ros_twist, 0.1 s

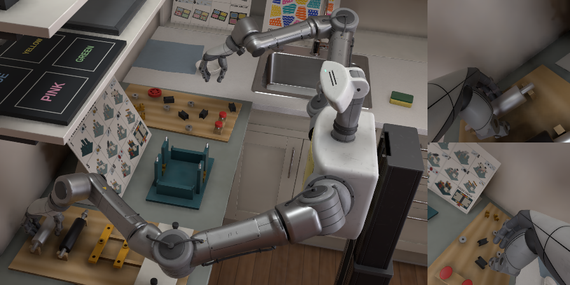R 511 -478 210, 0 0 -100, 100 0 0, 28, tips 15 29 134, 25 73 135, 6 72 135, -11 74 132. L 863 244 35, 0 -1 -100, -100 1 0, 50, tips 13 -18 134, 25 -83 136, 6 -84 135, -11 -85 131. Base. Camera 222 1268 1235, 12 -79 -60, -98 -20 6

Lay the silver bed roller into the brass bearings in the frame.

right_twist: {linear: {x: 0.000, y: 0.000, z: 0.000}, angular: {x: 0.00, y: 0.00, z: 0.00}}
right_gripper: {position: 0.028}
right_thumb: {thumb_x: 0.000, thumb_y: 0.000, thumb_z: 0.000}
right_index: {index_x: 0.000, index_y: 0.000, index_z: 0.000}
right_middle: {middle_x: 0.000, middle_y: 0.000, middle_z: 0.000}
right_ring: {ring_x: 0.000, ring_y: 0.000, ring_z: 0.000}
left_twist: {linear: {x: -0.001, y: 0.005, z: -0.003}, angular: {x: 0.00, y: 0.00, z: 0.00}}
left_gripper: {position: 0.041}
left_thumb: {thumb_x: 0.000, thumb_y: 0.000, thumb_z: 0.000}
left_index: {index_x: 0.000, index_y: 0.011, index_z: 0.000}
left_middle: {middle_x: 0.000, middle_y: 0.009, middle_z: 0.000}
left_ring: {ring_x: 0.000, ring_y: 0.011, ring_z: 0.000}
cmd_vel: {linear: {x: 0.000, y: 0.000}, angular: {z: 0.00}}
